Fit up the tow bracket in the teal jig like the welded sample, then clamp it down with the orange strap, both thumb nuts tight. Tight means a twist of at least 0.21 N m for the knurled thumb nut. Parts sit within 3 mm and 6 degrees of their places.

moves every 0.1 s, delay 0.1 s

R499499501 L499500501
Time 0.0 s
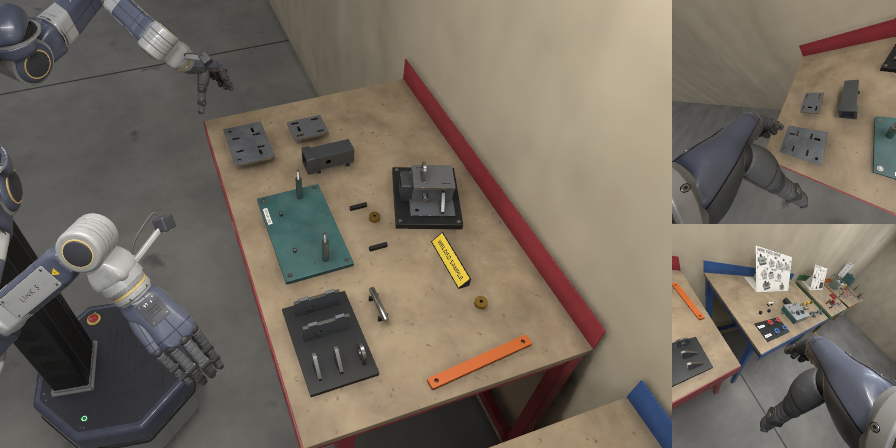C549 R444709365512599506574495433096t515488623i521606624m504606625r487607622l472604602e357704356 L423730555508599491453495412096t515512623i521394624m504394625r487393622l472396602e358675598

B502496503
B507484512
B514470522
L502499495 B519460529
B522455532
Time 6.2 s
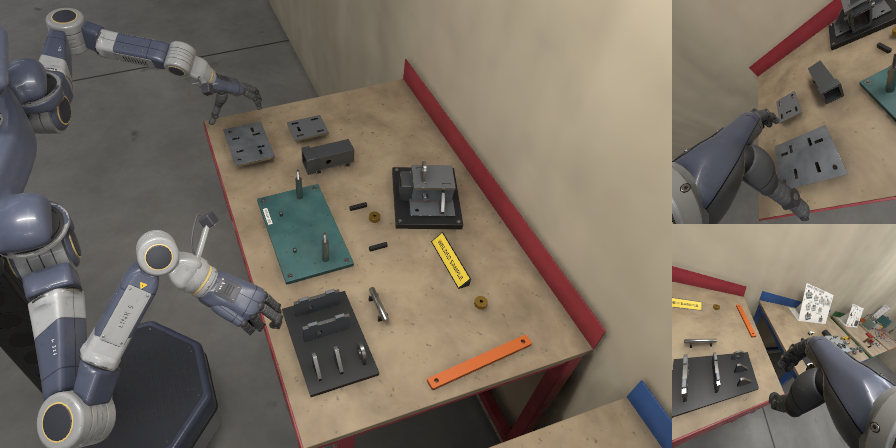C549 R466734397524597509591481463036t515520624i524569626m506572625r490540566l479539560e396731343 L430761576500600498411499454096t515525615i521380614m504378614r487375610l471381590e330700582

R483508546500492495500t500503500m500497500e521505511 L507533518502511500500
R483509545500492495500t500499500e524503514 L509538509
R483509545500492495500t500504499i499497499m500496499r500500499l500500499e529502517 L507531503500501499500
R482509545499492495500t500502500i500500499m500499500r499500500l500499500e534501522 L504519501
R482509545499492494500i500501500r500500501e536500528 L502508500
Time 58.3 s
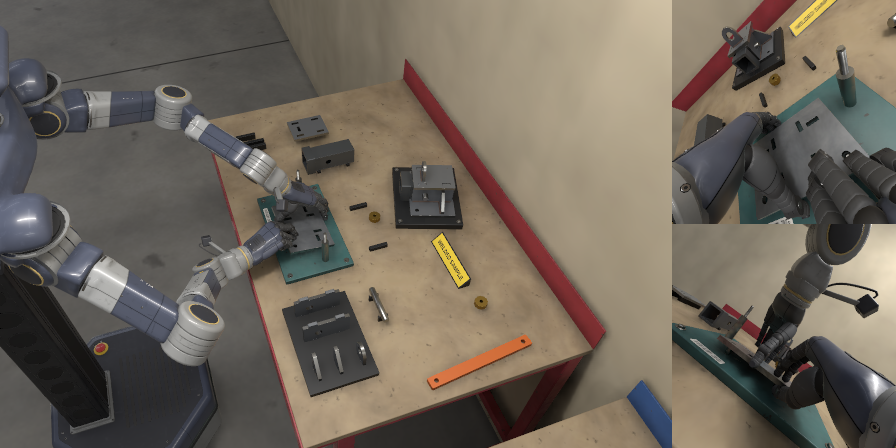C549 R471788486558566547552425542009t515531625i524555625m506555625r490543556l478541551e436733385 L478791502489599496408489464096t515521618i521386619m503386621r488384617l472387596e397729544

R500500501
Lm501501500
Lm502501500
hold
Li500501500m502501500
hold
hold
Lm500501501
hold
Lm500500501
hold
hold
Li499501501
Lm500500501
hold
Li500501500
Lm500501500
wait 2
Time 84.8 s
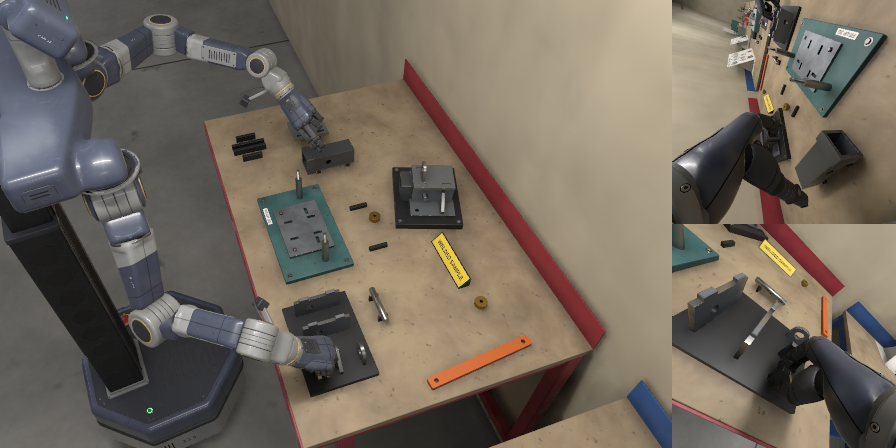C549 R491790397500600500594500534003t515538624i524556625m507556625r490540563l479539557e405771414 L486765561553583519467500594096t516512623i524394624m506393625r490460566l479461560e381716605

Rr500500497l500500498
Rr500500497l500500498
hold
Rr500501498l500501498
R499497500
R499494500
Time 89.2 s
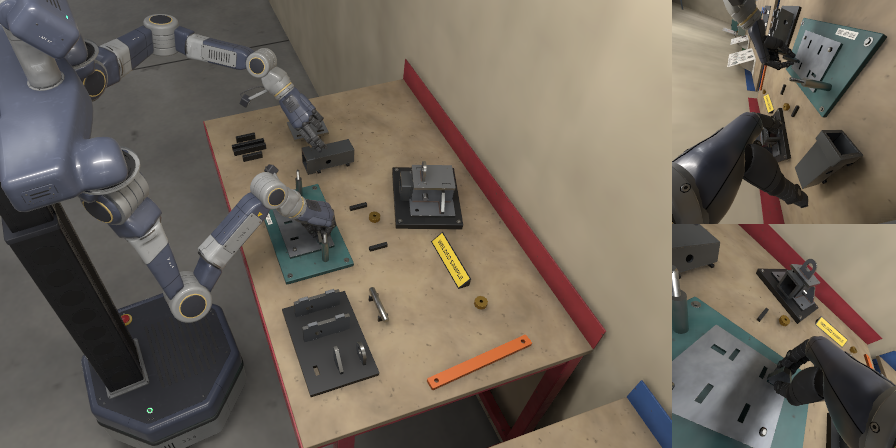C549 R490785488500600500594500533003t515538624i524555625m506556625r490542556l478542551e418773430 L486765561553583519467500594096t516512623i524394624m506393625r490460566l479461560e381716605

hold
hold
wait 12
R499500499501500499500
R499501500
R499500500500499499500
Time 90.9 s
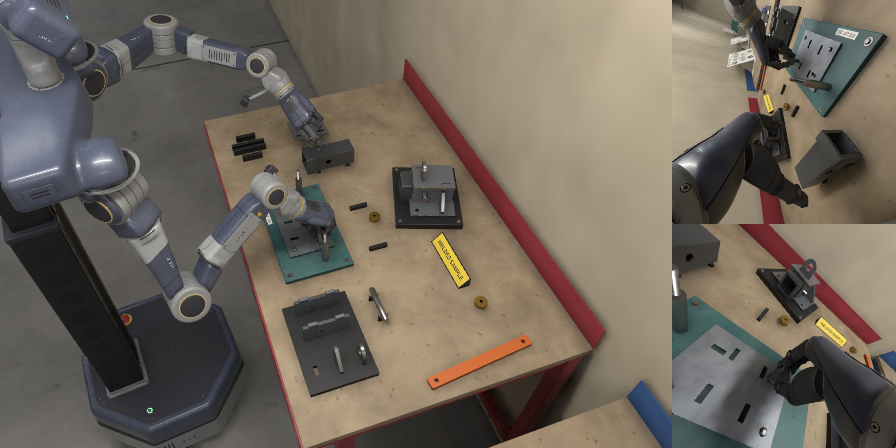C549 R490785488500600500594500533003t515538624i524555625m506556625r490542556l478542551e418773430 L486765561553583519467500594096t516512623i524394624m506393625r490460566l479461560e381716605

R499500500500499498500
R499502500501500499500
R499503500
R499503499
R499503499
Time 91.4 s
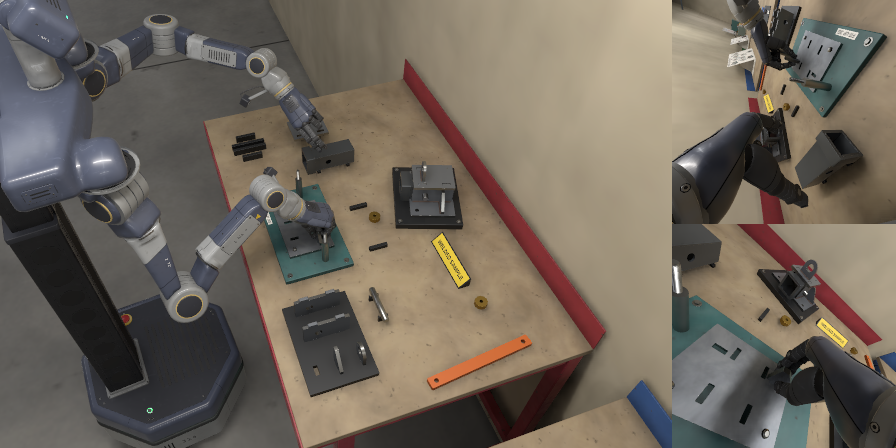C549 R490786489502600501594498534003t515538624i524555625m506556625r490542556l478542551e416774431 L486765561553583519467500594096t516512623i524394624m506393625r490460566l479461560e381716605

hold
R499500500
hold
Rt503518494i498491497r500501500
hold
hold
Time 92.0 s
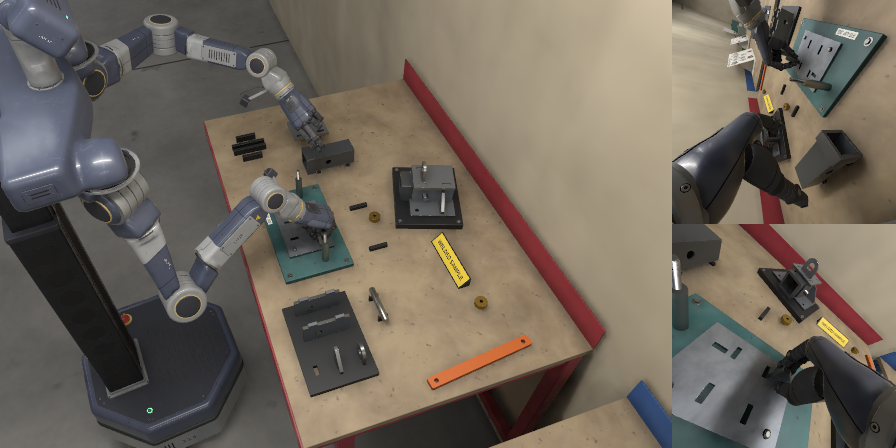C549 R490787489502600501594498534003t515538624i524555626m506556625r490542556l478542551e415774431 L486765561553583519467500594096t516512623i524394624m506393625r490460566l479461560e381716605

hold
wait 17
R499501499
R499503499t502513495i498493497m500493497
Rt501504499i499497499m500498499
Rt500499500i500501500m500501500
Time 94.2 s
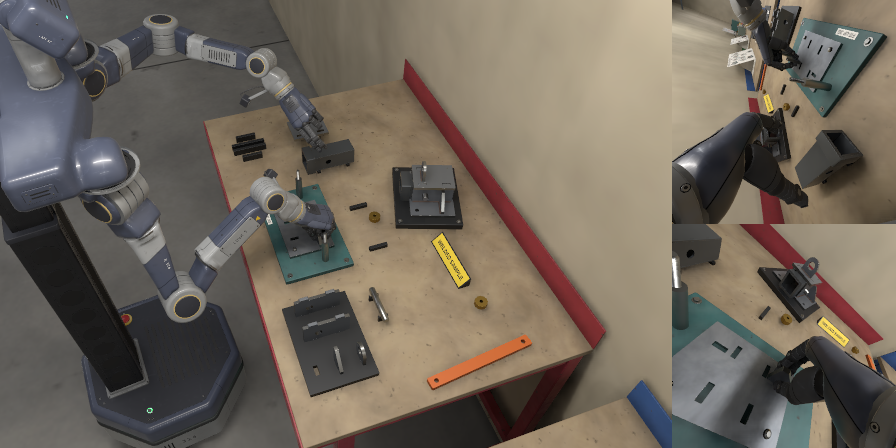C549 R490788488502600501594498534003t515538625i524556626m507556625r490543556l478542551e414774431 L486765561553583519467500594096t516512623i524394624m506393625r490460566l479461560e381716605

Rt500498500i500502500m500502500
Rt500497500i500503500m500503500
R499500500t500496500i500504500m500504500
Rt500493500i500507500m500507500r500499502l500498504
Rt500495500m500505500r500498506l500499503
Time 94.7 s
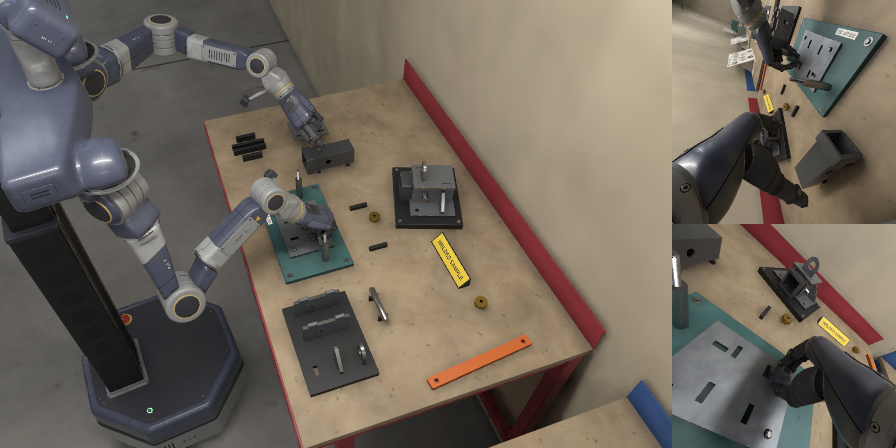C549 R490788489502600501594498534012t515533625i524560626m506560625r490543556l478542551e414774431 L486765561553583519467500594096t516512623i524394624m506393625r490460566l479461560e381716605

Rr500499504l501498506
Ri500501500r500499503
Rr500500502l500500503
R499495499l500500502
R499490499r500500502l500500502
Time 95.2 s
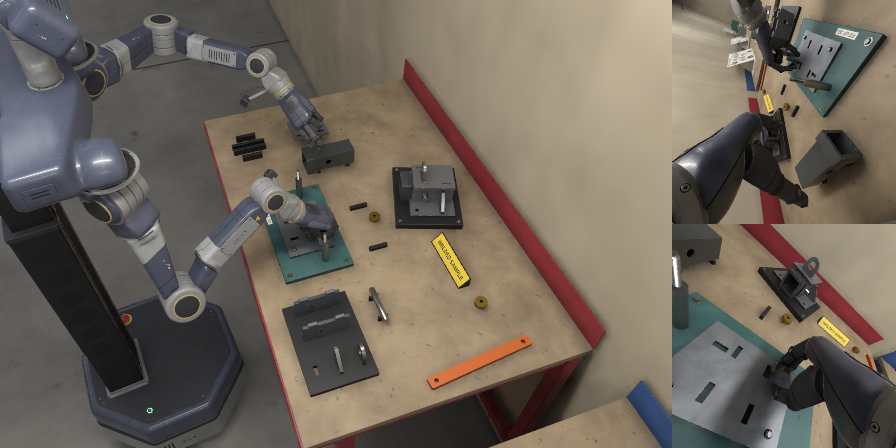C549 R490788489502600501594498534020t515529625i524565626m506564625r490541562l478540557e414774431 L486765561553583519467500594096t516512623i524394624m506393625r490460566l479461560e381716605

R496481499r500500502e513494495
R493473498r500500502e517493494
R490469491498500499500r500500502e515493495
R487468483497500499500e512494494
R487473471495500499500r500499501
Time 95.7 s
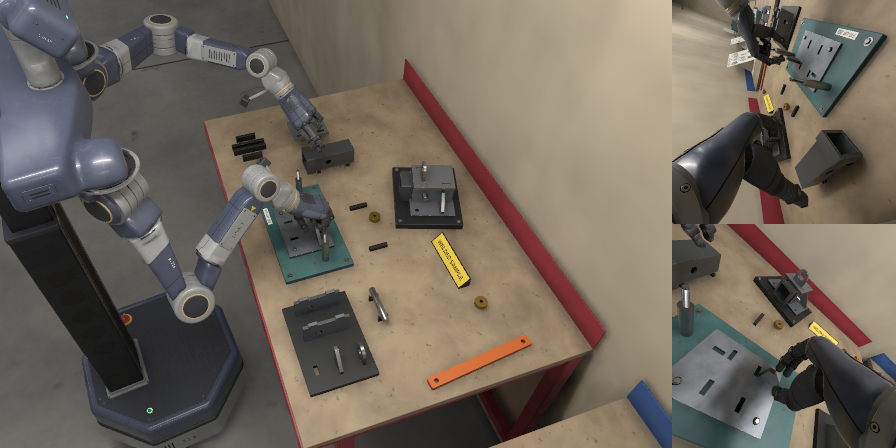C549 R486773484503600499594498534020t515529625i524565626m506564625r490541565l478539559e421771428 L486765561553583519467500594096t516512623i524394624m506393625r490460566l479461560e381716605

R488479462493500499500
R491483457493500499500
R495486456492500499500
R501492455492500499500
R508497455493500498500e491498486
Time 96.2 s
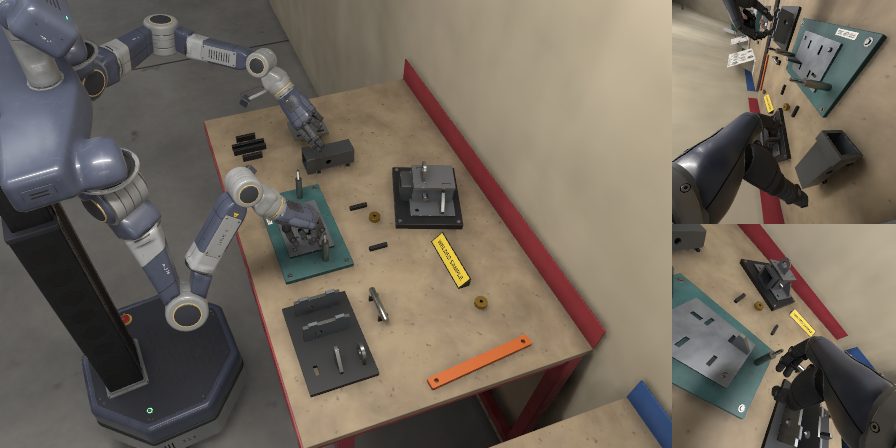C549 R483765461506599485594499534020t515529625i524565626m506564625r490540566l478539559e418771423 L486765561553583519467500594096t516512623i524394624m506393625r490460566l479461560e381716605

R512501455493501498500e490498486
R514502454493501498500e491499489
R515503454493500498500e492499490
R515503455493500497500e492499490
R514504455494500497500
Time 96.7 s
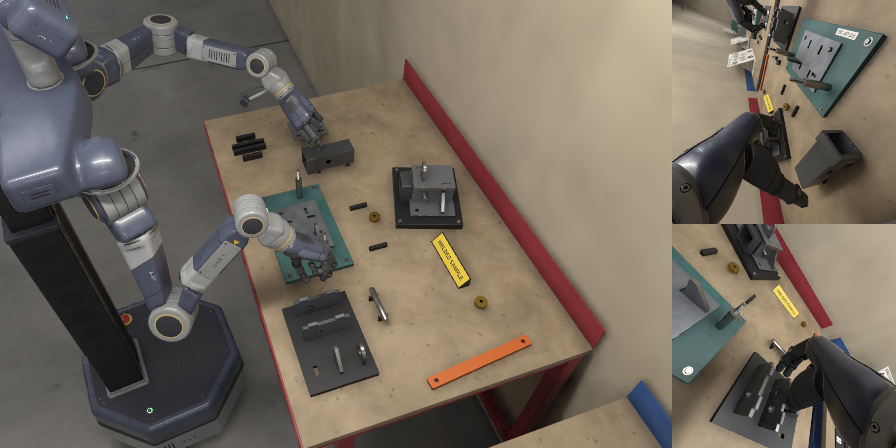C549 R491766438509596474594500533020t515529625i524565626m506564625r490540566l478539559e414770417 L486765561553583519467500594096t516512623i524394624m506393625r490460566l479461560e381716605

R514507456494500498500
R514512457494500498500
R514516458495500498500
R513518460495500498500
R511518463496500498500
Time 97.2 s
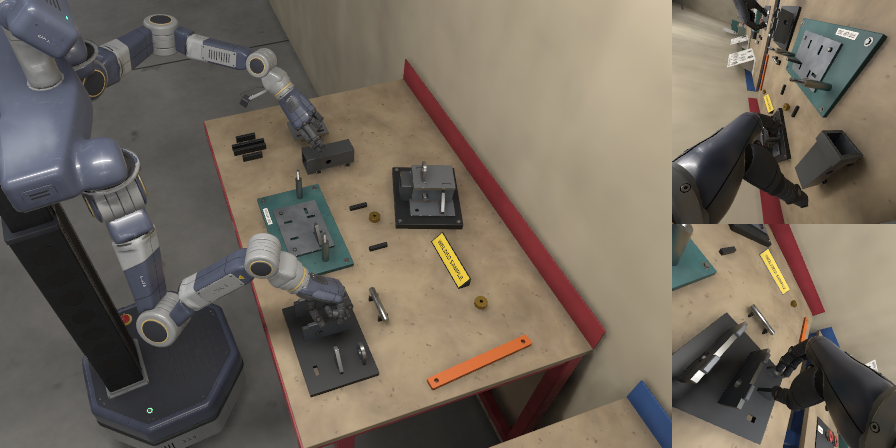C549 R500772413512592464594500533020t515529625i524565626m506564625r490540566l478539559e409770414 L486765561553583519467500594096t516512623i524394624m506393625r490460566l479461560e381716605

R508514472497500498500e494499496
R505508482
R502503491499500499500
hold
hold
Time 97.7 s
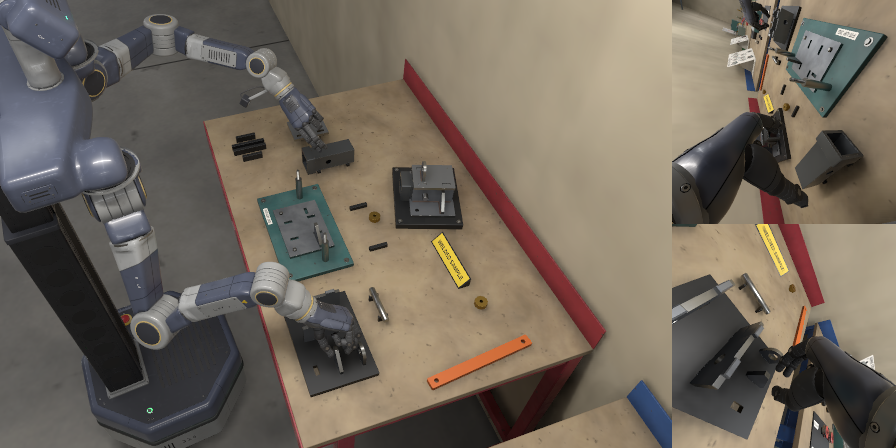C549 R504778401514591460594500534020t515529625i524565626m506564625r490540566l478539559e407770412 L486765561553583519467500594096t516512623i524394624m506393625r490460566l479461560e381716605

hold
hold
hold
R499499501
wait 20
R498504500t500501500i500498500m500499500
R498510501
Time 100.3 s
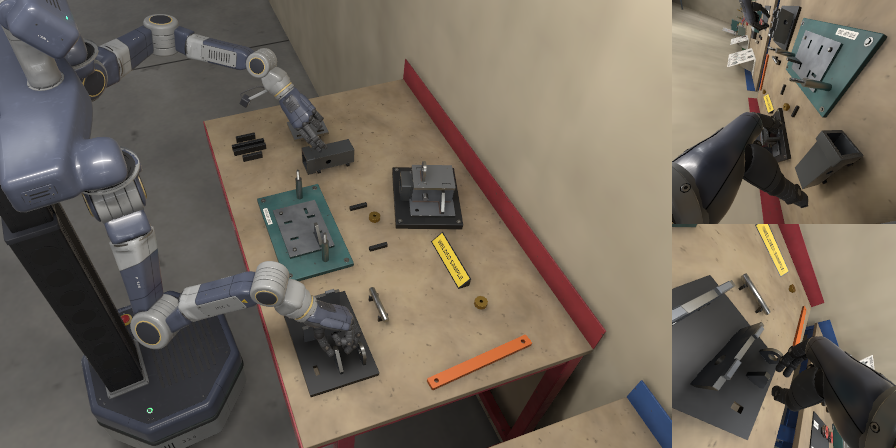C549 R504778402514591460594500533020t515529625i524565626m506564625r490540566l478539559e406770413 L486765561553583519467500594096t516512623i524394624m506393625r490460566l479461560e381716605

R498516501499500501500
R498520500
R498519500
R498516500
R499511500
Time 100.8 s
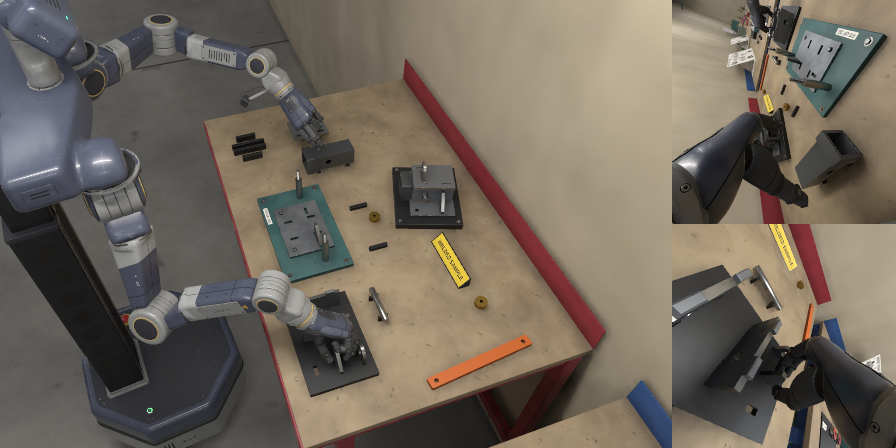C549 R503787402513591460594501533018t515530625i524563626m506563625r490540566l478539559e403772417 L486765561553583519467500594096t516512623i524394624m506393625r490460566l479461560e381716605

R499506500
R499503500
hold
hold
Rt500505500i500495500m500496500
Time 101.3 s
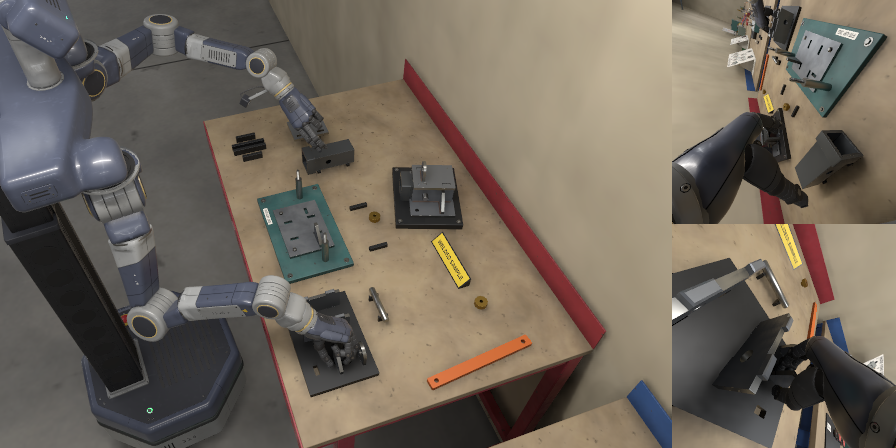C549 R503790402514590459594501533018t515530625i523563626m506563625r490540566l478539559e402773419 L486765561553583519467500594096t516512623i524394624m506393625r490460566l479461560e381716605

Rt500506500i500494500m500495500
Rt500506500i500493500m500495500
R499500500t500506500i500493500m500495500
Rt500506500i500493500m500495500
Rt500501499i500498499m500494500
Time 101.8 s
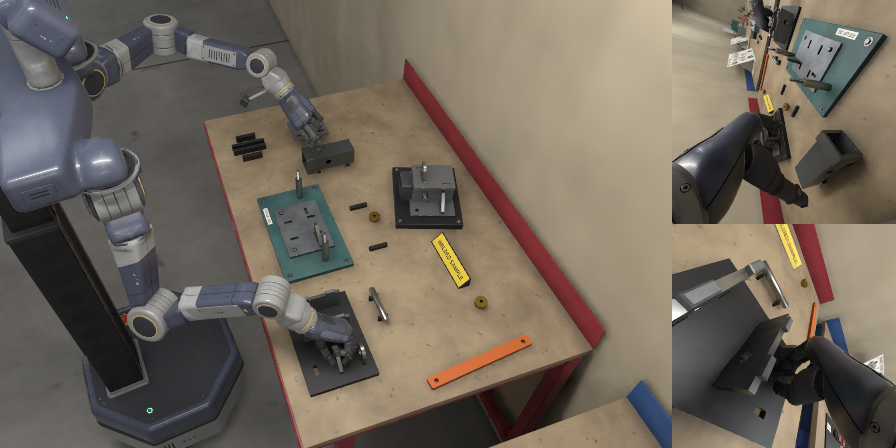C549 R503790402514590460594501533005t515536626i524556627m507557626r490540566l478539559e402773419 L486765561553583519467500594096t516512623i524394624m506393625r490460566l479461560e381716605

Rt500506498i499494498m500498499
Rt501513495i498491496m499496497r500500498l501500499
Rt502520493i498489496m499494496r500500497l501500497
Rt502521493i498489496m499492496
Rt502520493r500500497
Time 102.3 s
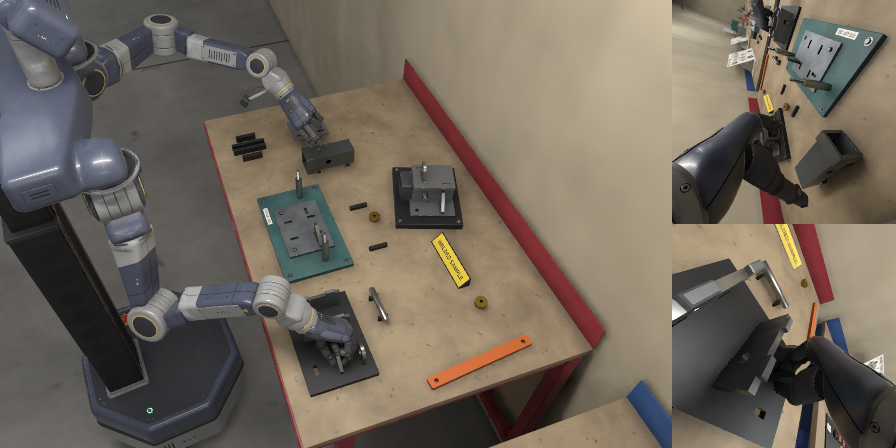C549 R503790402514590460594501533003t515537625i524555626m506556625r490540563l479539557e402773419 L486765561553583519467500594096t516512623i524394624m506393625r490460566l479461560e381716605

Rt502519493i497489496r500500497l500500498
Rl500500498
Rr500500497l500501498
hold
Rr500501497l500501498
hold
R499497499
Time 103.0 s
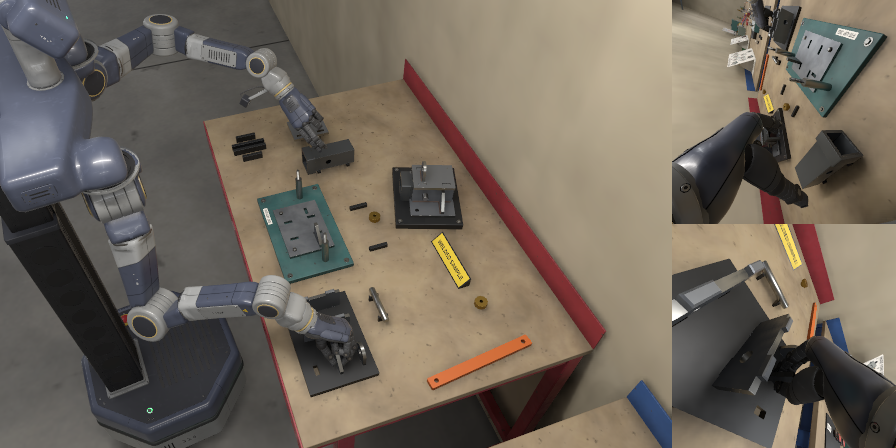C549 R503790402514590460594501533003t515538625i524555626m506556625r491541558l479541553e402773419 L486765561553583519467500594096t516512623i524394624m506393625r490460566l479461560e381716605

R498493499i497488495r499501499l500501498
R498481500
R498469500
R496461502500498499500t502516494i498489496m500493496r500501499e511490480
R493459505500495500500t502514495i498490497m500494497
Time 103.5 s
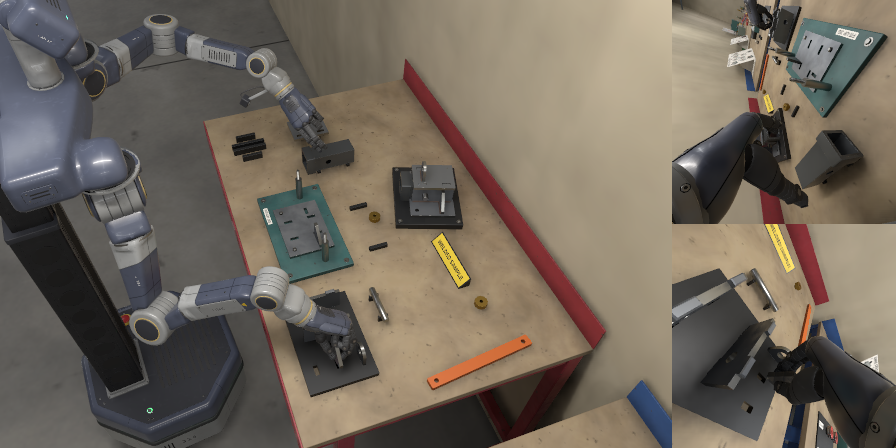C549 R502779402515590460594500535003t515537625i524555626m506556625r490542557l478542551e405771414 L486765561553583519467500594096t516512623i524394624m506393625r490460566l479461560e381716605

R487468514500487500500t503516494i498490496m500493496r500502499
R482480526500477500500t503518493i497489495m499492496
R477489534501470500500t503519493
R474494539501466500500e493506512
R473497541500464500500e495506512
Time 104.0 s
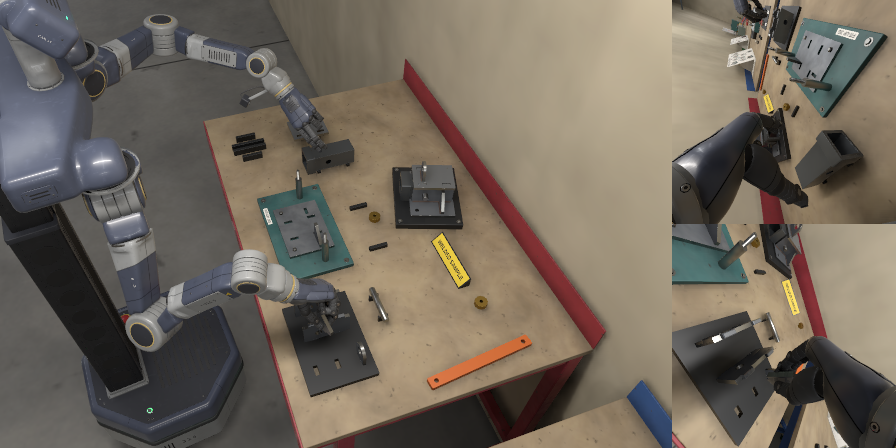C549 R494768415529590468574500567003t515537625i523555626m506556625r490543556l478542551e404769411 L486765561553583519467500594096t516512623i524394624m506393625r490460566l479461560e381716605

R474498542500464500500e496502504
R476498541501464501500
R478497541501463501500
R482497543501462500500e511493488
R486497544501462500500e517488483
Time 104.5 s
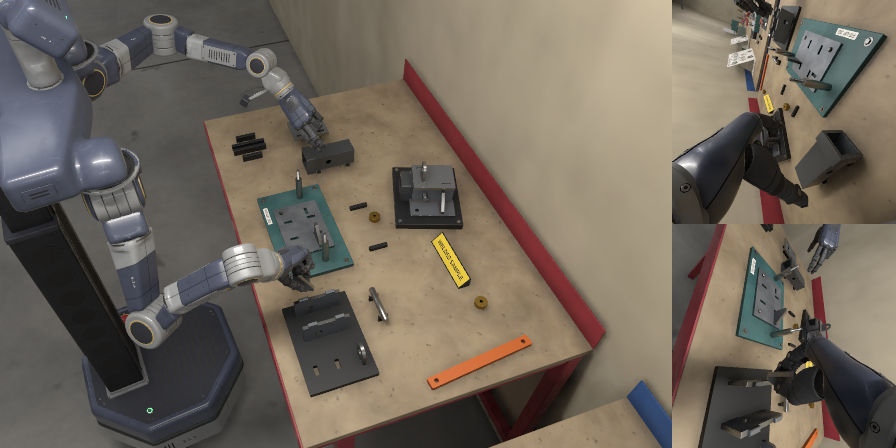C549 R482767439542590494513500599003t515537625i523555626m506556625r490543556l478542551e404770413 L486765561553583519467500594096t516512623i524394624m506393625r490460566l479461560e381716605

R488497544501462501500e525486484
R489497545500461501500e532483485
R491497546500461500500e537475481
R492497545501462500500e542472486
R494500544501462500500e547473498
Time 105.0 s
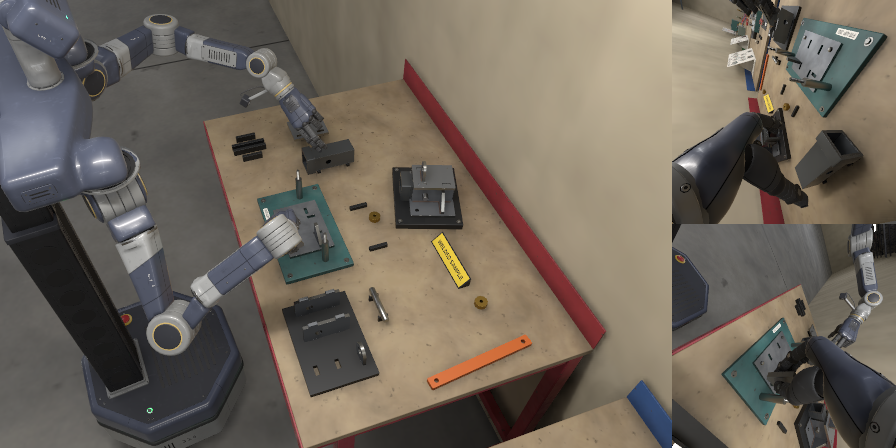C549 R475766465535591524443501582003t515537625i523555626m506556625r490543556l478542551e418761404 L486765561553583519467500594096t516512623i524394624m506393625r490460566l479461560e381716605

R497503545501462500500e552469507
R503508545501462500500e554469520
R509512544500462500500e556465532
R511515544500462500500e553465544
R512515544501463499500e545470558
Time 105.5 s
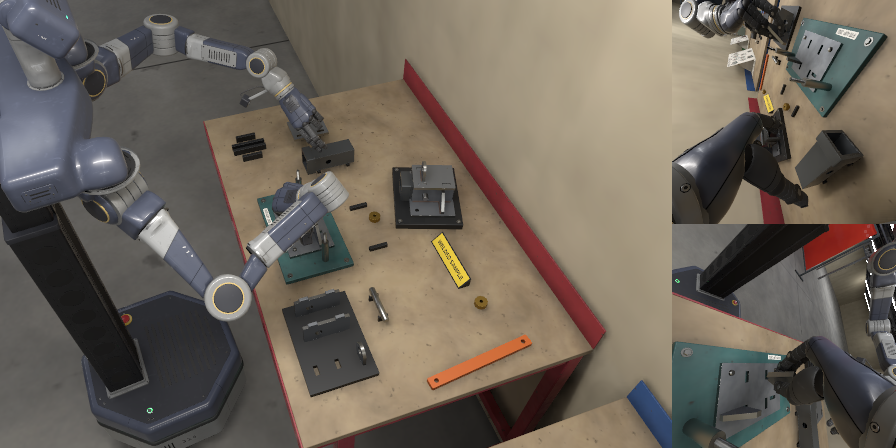C549 R476770490508591541402500521003t515537625i523555626m506556625r490543556l478542551e447744411 L486765561553583519467500594096t516512623i524394624m506393625r490460566l479461560e381716605

R511515541501466499500e535475565
R509515537500470499500e524478565
R506515527500480499500e512486551
R503514516500490499500e504494533
R502514508e500499518
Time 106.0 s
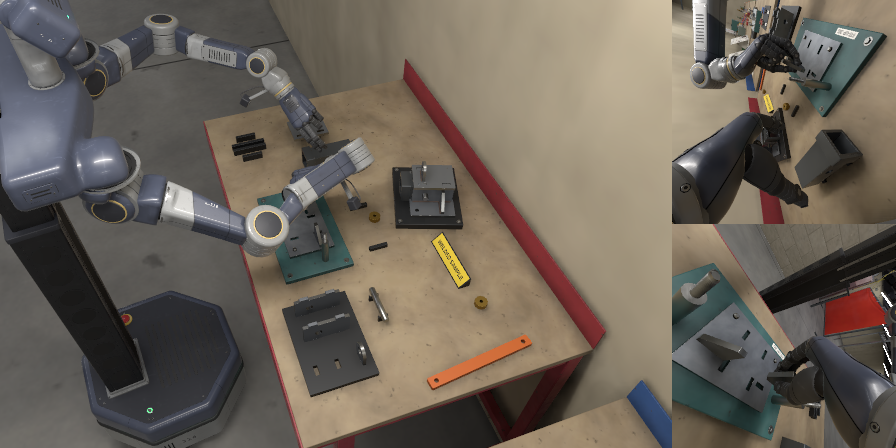C549 R481779510486591540405499469003t515537625i523555626m506556625r490543556l478542551e463731443 L486765561553583519467500594096t516512623i524394624m506393625r490460566l479461560e381716606

R501513505e499501512
R500510503
R500506502
R500502501
R499500500
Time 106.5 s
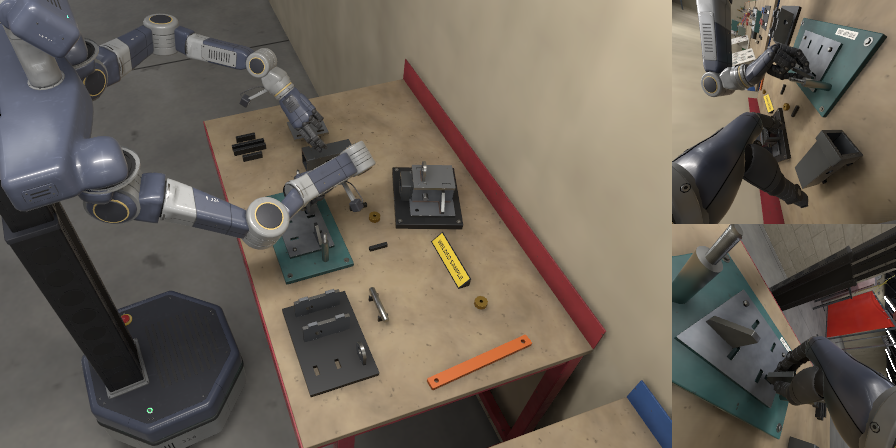C549 R482785513486591540405500467003t515537625i523555626m506556625r490543556l478542551e463731449 L486765561553583519467500594096t516512623i524394624m506393625r490460566l479461560e381716606

hold
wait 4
R499499498
hold
hold
hold
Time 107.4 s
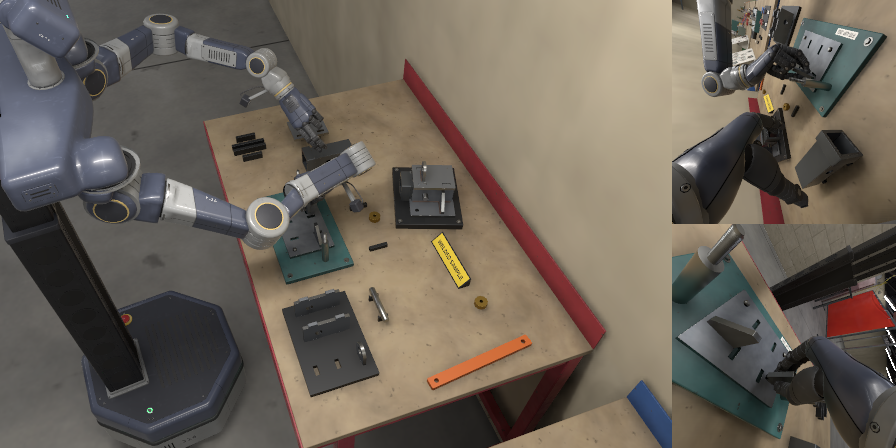C549 R482785512486591540405500468003t515537625i523555626m506556625r490543556l478542551e463731449 L486765561553583519467500594096t516512623i524394624m506393625r490460566l479461560e381716605

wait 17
R498499500500501500500
R497499501499502501500
R497500501498502501500t504519493i498489496m499491495
R497500500499502501500
R498501500
R499503500
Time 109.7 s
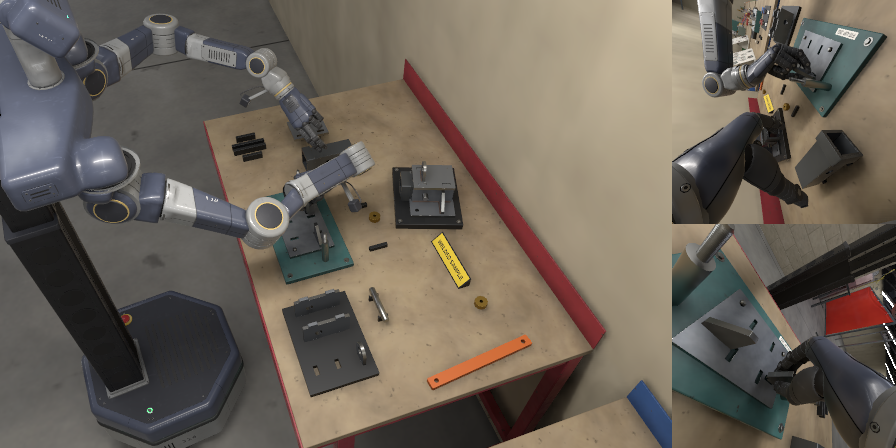C549 R481785513486591538404498470003t515537625i524555626m506556625r490543556l478542551e463732449 L486765561553583519467500594096t516512623i524394624m506393625r490460566l479461560e381716605

R498504499
R498503499
hold
hold
hold
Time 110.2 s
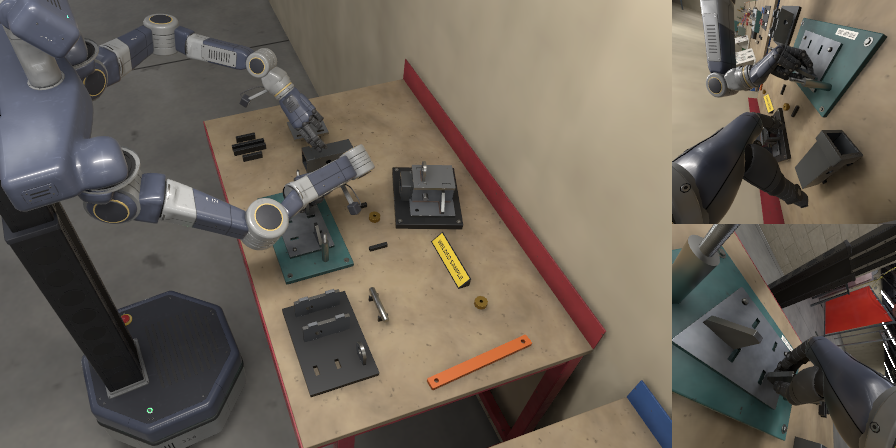C549 R481787513486591539404498471003t515537625i524555626m506555625r490543556l478542551e462732449 L486765561553583519467500594096t516512623i524394624m506393625r490460566l479461560e381716605

hold
R499501499
R499502500t502514495i498492497m500494497
R499502500t501505499i499497499m500498499
Rt500499500i500501500m500501500
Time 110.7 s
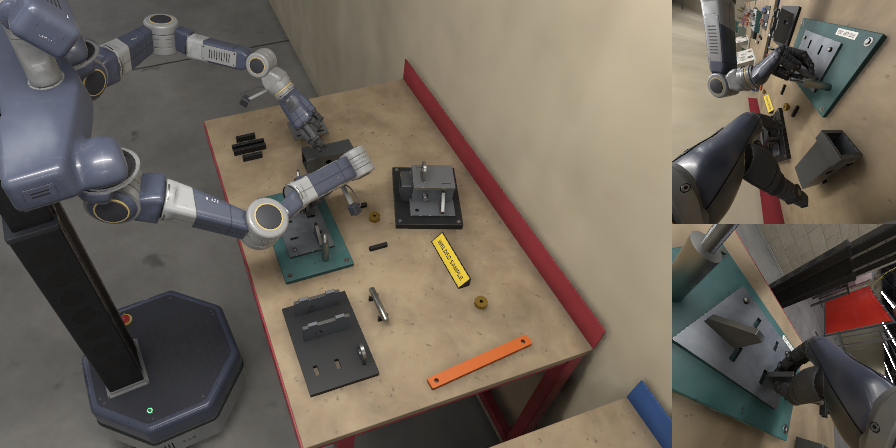C549 R481788513486591539404498471003t515537625i524555626m506556625r490543556l478542551e462733450 L486765561553583519467500594096t516512623i524394624m506393625r490460566l479461560e381716605

Rt500498500i500502500m500502500
Rt500497500i500503500m500503500
Rt500496500i500504500m500504500
Rt500494500i501512500m500507500r500498504l500499504
Ri500511499m500505500r500499503l500499503
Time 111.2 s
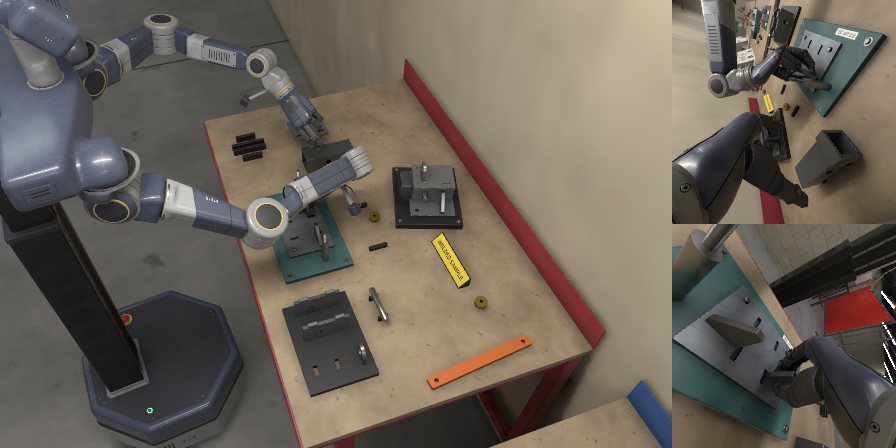C549 R481788513486591539404498471011t515533625i524558626m506560625r490543556l478542551e462733450 L486765561553583519467500594096t516512623i524394624m506393625r490460566l479461560e381716605

Ri500509499r500498507l501498506
Ri500503499r500499504l500500503
R498498499t500500499i500498500r500500504l500500503
R499495498i500496500r500500502l500500502
R499491497r500500502
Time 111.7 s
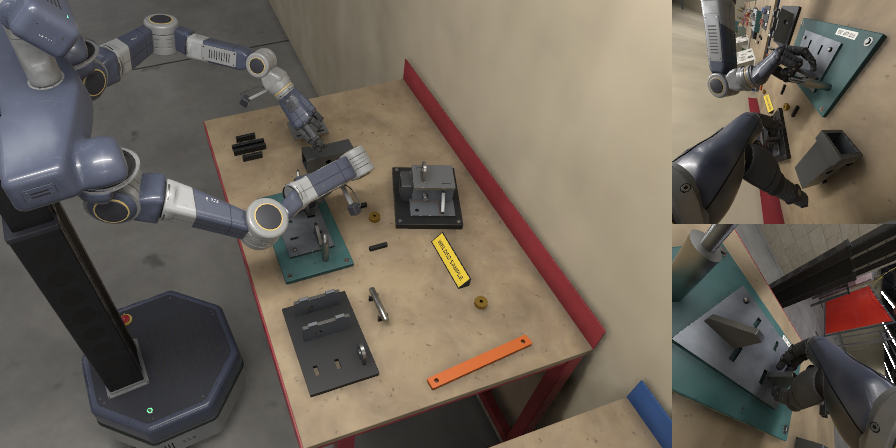C549 R481788513486591539404498471021t515529624i524567625m506564625r490541563l478540557e462733450 L486765561553583519467500594096t516512623i524394624m506393625r490460566l479461560e381716605

R499483494i500498500r500500502
R498475490499501500500r500500502l500500501
R497471484499503499500r500499501e503492478
R496470479499505498500t500498500i500502500m501502500r500499501e503489469
R495476474497512495500l501499501e500488459
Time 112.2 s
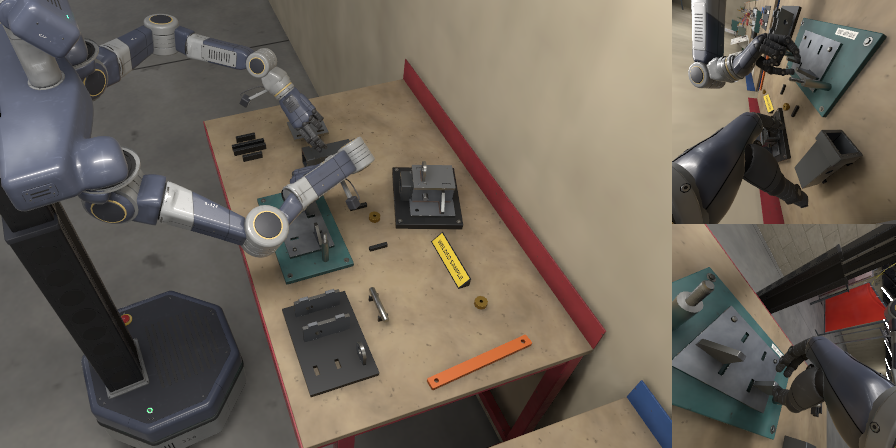C549 R481776507489592538403499474020t515529624i524564625m506564625r490541566l478540559e463730443 L486765561553583519467500594096t516512623i524394624m506393625r490460566l479461560e381716606

R494483471495519494500e494491452
R494488469495524493500
R494491468494526491500
R494492468494526491500
R495492469494526491500e479500461
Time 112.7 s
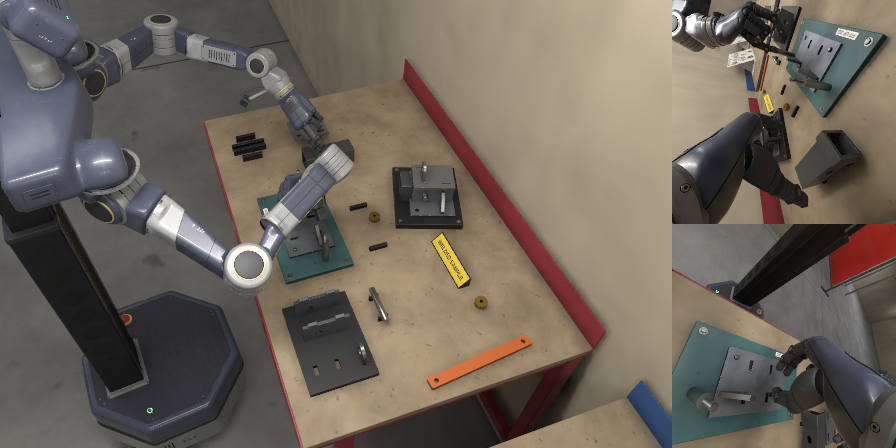C549 R479768490517595528402514514024t515527624i524566625m507566625r490540566l479539560e458728416 L486765561553583519467500594096t516512623i524394624m506393625r490460566l479461560e381716605

R495493470494527491500e479497465
R496493470494527491500e477498468
R499496467498525493500e472503469
R502501464503523494500e464512471
R506506460508521496500e454526475
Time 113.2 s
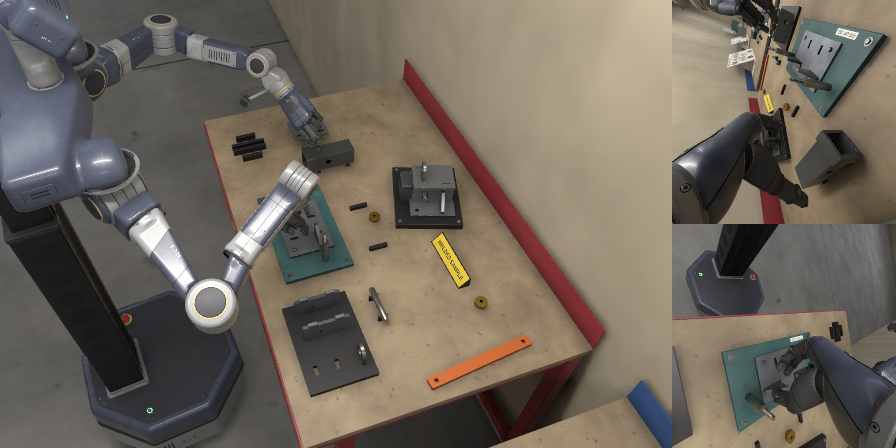C549 R479765471540591506424530558024t515527624i524566625m507566625r490540566l479539560e444729396 L486765561553583519467500594096t516512623i524394624m506393625r490460566l479461560e381716605

R510510457513519497500
R512512456516518497500
R513513456517517497500
R512513458516516497500
R511512461515515497500e464520505
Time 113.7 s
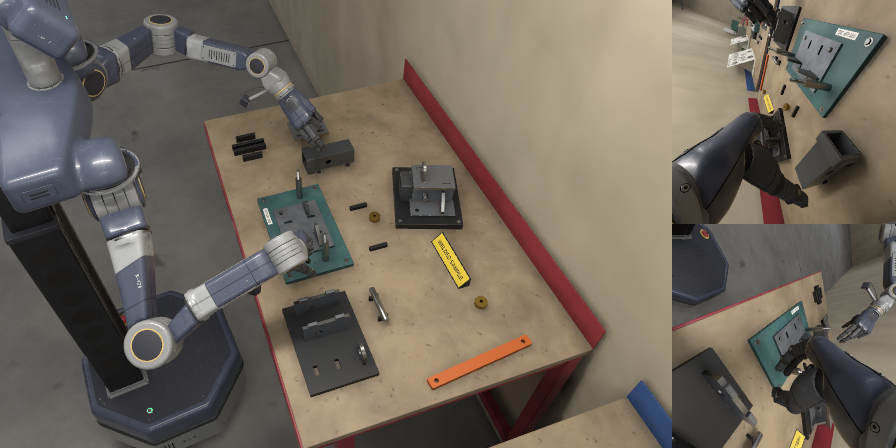C549 R486772448549586515452513587024t515527624i524566625m507566625r490540566l479539560e415745386 L486765561553583519467500594096t516512623i524394624m506393625r490460566l479461560e381716605

R508509471511512498500
R504505482507507499500
R502502491503503499500
hold
hold
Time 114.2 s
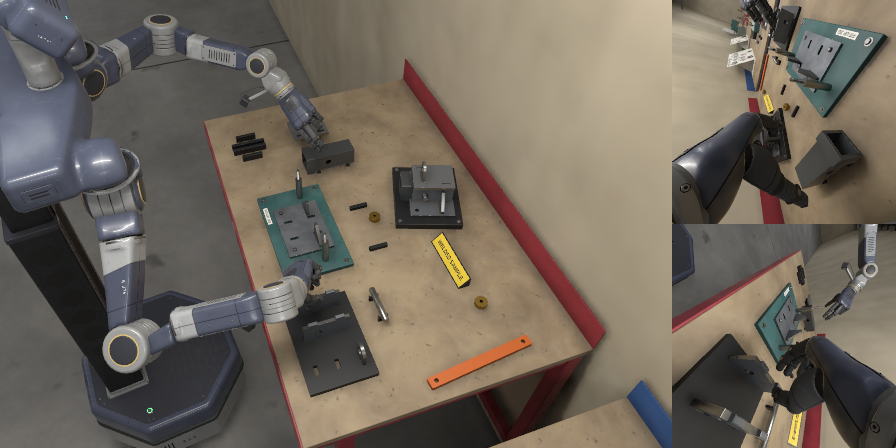C549 R490775436554582520466499594024t515527624i524566625m507566625r490540566l479539560e403752389 L486765561553583519467500594096t516512623i524394624m506393625r490460566l479461560e381716605

hold
hold
hold
R499499502
hold
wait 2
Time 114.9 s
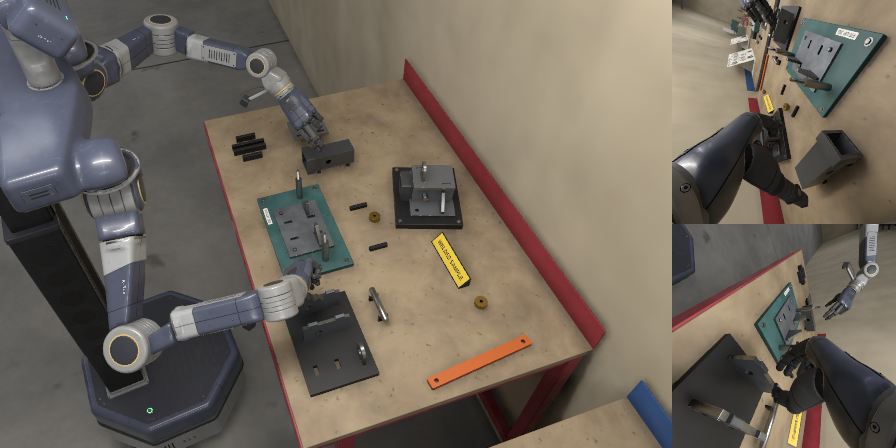C549 R490775437554582520466500594024t515527624i524566625m507566625r490540566l479539560e403752389 L486765561553583519467500594096t516512623i524394624m506393625r490460566l479461560e381716605

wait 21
R498505500500501500500
R498512499
R499517499
R499519500
R498515500
